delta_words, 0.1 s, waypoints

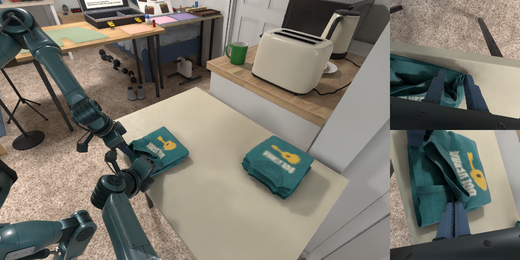R -118 524 395, 30 57 76, 52 -77 37, 3. L -230 531 481, 28 94 20, -58 0 82, 32. Base. Camera 553, 2 67 74, 100 -3 0

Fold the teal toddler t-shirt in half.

R tipaway 0 close 1 L up 6 near 3 tipaway 0 B501500500
